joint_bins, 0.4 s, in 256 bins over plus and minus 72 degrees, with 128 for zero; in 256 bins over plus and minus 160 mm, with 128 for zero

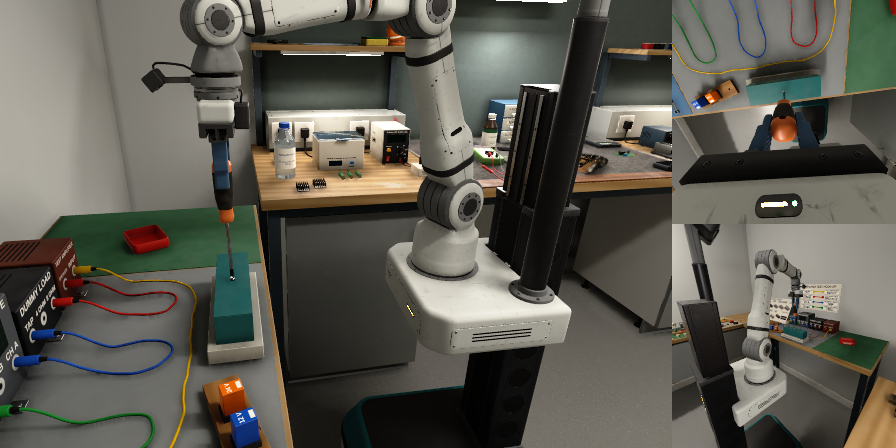R joints -22 14 87 0 79 22, 530 185 266, 1 0 -100, -1 -100 0, 31. Torso joints 425. Base. Camera 478 882 481, -17 -90 -39, -98 17 2

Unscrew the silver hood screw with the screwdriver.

128 128 129 128 128 218 49 128 128 128 128
